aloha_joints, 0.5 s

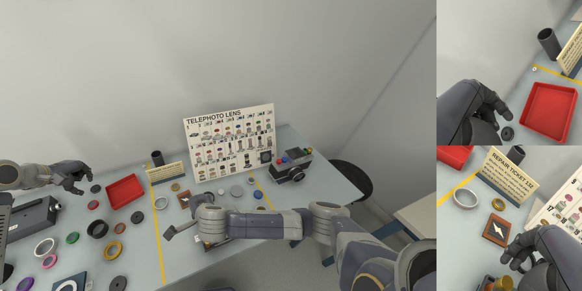R joints 24 43 -100 107 7 -82 71, 383 35 79, 1 2 -100, 97 26 2, 32, tips 14 23 124, 25 70 125, 6 71 126, -10 40 66, -21 39 60. L joints 77 47 -58 96 54 -82 -13, 482 398 192, 0 0 -100, -99 17 0, 21, tips 15 -22 125, 15 -72 126, 6 -44 74, -10 -40 66, -21 -39 60. Torso joints 688. Base. Camera 114 -7 702, 70 -8 -71, -11 -99 0
[1.343, 0.827, -1.005, 1.682, 0.940, -1.428, -0.231, 0.22, 0.015, -0.022, 0.125, 0.015, -0.072, 0.126, 0.006, -0.044, 0.074, -0.010, -0.040, 0.066, -0.021, -0.039, 0.060, 0.417, 0.743, -1.748, 1.865, 0.115, -1.425, 1.244, 0.34, 0.014, 0.023, 0.124, 0.025, 0.070, 0.125, 0.006, 0.071, 0.126, -0.010, 0.040, 0.066, -0.021, 0.039, 0.060, 0.688, 0.000, 0.000, 0.000]

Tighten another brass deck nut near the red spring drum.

[1.342, 0.827, -1.005, 1.682, 0.939, -1.428, -0.230, 0.22, 0.015, -0.022, 0.124, 0.015, -0.072, 0.126, 0.006, -0.043, 0.074, -0.010, -0.040, 0.066, -0.021, -0.039, 0.060, 0.472, 0.787, -1.778, 1.896, 0.181, -1.353, 1.144, 0.33, 0.014, 0.023, 0.124, 0.023, 0.070, 0.125, 0.006, 0.070, 0.126, -0.010, 0.040, 0.066, -0.021, 0.039, 0.060, 0.688, 0.000, 0.000, 0.000]
